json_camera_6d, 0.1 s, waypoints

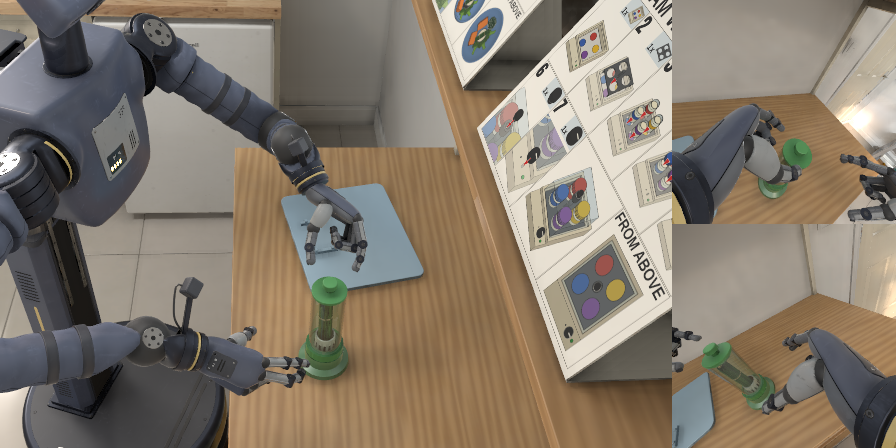R -99 206 1206, 47 -2 88, 78 48 -41, 96, tips 15 -8 124, 24 102 126, 6 103 125, -10 40 66, -21 39 60. L -3 63 1268, -14 98 -15, -99 -14 0, 41, tips 15 -8 124, 15 -85 125, 6 -44 74, -10 -40 66, -22 -39 59. Base. Camera 1175, 7 -71 -70
{"right": {"position": [-0.099, 0.206, 1.206], "rotation": [0.416, -0.877, -0.241, 0.775, 0.481, -0.410], "gripper": 0.096, "thumb": [0.015, -0.008, 0.124], "index": [0.024, 0.102, 0.126], "middle": [0.006, 0.103, 0.125], "ring": [-0.010, 0.040, 0.066], "little": [-0.021, 0.039, 0.060]}, "left": {"position": [-0.003, 0.063, 1.268], "rotation": [0.017, -0.152, -0.988, -0.990, -0.143, 0.005], "gripper": 0.041, "thumb": [0.015, -0.008, 0.124], "index": [0.015, -0.085, 0.125], "middle": [0.006, -0.044, 0.074], "ring": [-0.010, -0.040, 0.066], "little": [-0.022, -0.039, 0.059]}, "base": [0.000, 0.000, 0.000]}

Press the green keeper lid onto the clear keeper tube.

{"right": {"position": [-0.098, 0.205, 1.207], "rotation": [0.420, -0.875, -0.240, 0.773, 0.484, -0.410], "gripper": 0.096, "thumb": [0.015, -0.009, 0.124], "index": [0.024, 0.102, 0.125], "middle": [0.006, 0.103, 0.125], "ring": [-0.010, 0.041, 0.064], "little": [-0.021, 0.039, 0.060]}, "left": {"position": [0.005, 0.011, 1.284], "rotation": [0.013, -0.156, -0.988, -0.990, -0.141, 0.009], "gripper": 0.042, "thumb": [0.015, -0.007, 0.124], "index": [0.015, -0.086, 0.125], "middle": [0.006, -0.044, 0.074], "ring": [-0.010, -0.040, 0.066], "little": [-0.021, -0.039, 0.059]}, "base": [0.000, 0.000, -0.001]}
